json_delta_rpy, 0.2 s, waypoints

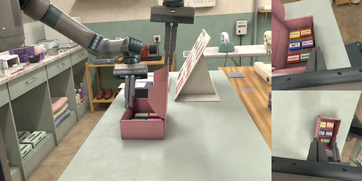R 666 -119 233, -11 2 -99, -99 12 11, 2. L 522 -24 57, -8 -66 -74, -99 13 -1, 2. Base. Camera 590 -998 406, -4 96 -29, 100 2 -7

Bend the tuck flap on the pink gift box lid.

{"right": {"position": {"x": -2.7, "y": 0.4, "z": -0.7}, "rotation": {"roll": -0.6, "pitch": -3.6, "yaw": 0.0}, "grip": 0.00}, "left": {"position": {"x": -0.1, "y": 0.2, "z": 0.1}, "rotation": {"roll": 0.0, "pitch": 0.3, "yaw": 0.0}, "grip": 0.00}}
